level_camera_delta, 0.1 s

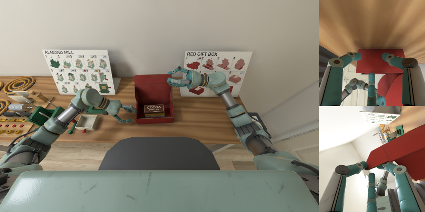R 55 358 418, -100 -6 3, -6 57 -82, 26, tips 0 -21 147, 18 10 147, -18 10 146. L -172 560 327, 68 74 4, -41 34 85, 58, tips 0 36 146, 31 -18 147, -35 -20 146. Base. Head 0 55. Camera 616, 0 82 57, 100 0 0

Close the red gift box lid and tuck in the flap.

R501506489532500502501t500501500i500500500m500500500 L500504499499500501485t500500500i500500500m507505500 B500500500
